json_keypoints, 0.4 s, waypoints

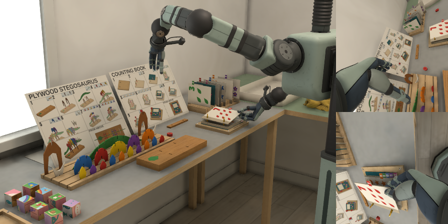R 500 -74 65, 73 68 -6, 6 -16 -99, 0, tips 12 34 104, 19 44 106, 6 44 105, -8 36 47. L 530 372 325, 0 0 -100, -91 41 1, 81, tips 13 10 103, 18 -89 104, 3 -89 105, -11 -90 102. Base. Camera -914 1408 694, 76 -57 -30, -60 -80 0
{"right": {"points": [411.5, -155.4, 72.1, 499.0, -72.6, 74.8, 500.2, -75.7, 55.1], "thumb": [12.4, 33.7, 103.7], "index": [19.3, 43.6, 105.6], "middle": [6.0, 44.1, 105.2], "ring": [-8.3, 35.7, 47.3]}, "left": {"points": [530.7, 371.3, 445.1, 484.2, 392.4, 325.4, 576.0, 351.4, 324.8], "thumb": [12.6, 10.3, 103.3], "index": [17.7, -89.0, 104.3], "middle": [3.4, -89.5, 105.3], "ring": [-10.6, -90.1, 102.1]}, "base": [0.0, 0.0, 0.000]}

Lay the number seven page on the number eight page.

{"right": {"points": [410.1, -144.7, 90.7, 498.8, -66.7, 67.3, 497.3, -73.1, 48.4], "thumb": [12.3, 32.2, 104.0], "index": [19.3, 44.6, 105.6], "middle": [5.9, 45.1, 105.2], "ring": [-8.3, 35.8, 47.3]}, "left": {"points": [530.7, 371.1, 445.1, 484.3, 392.4, 325.5, 576.1, 351.3, 324.8]}, "base": [0.1, -0.1, 0.000]}
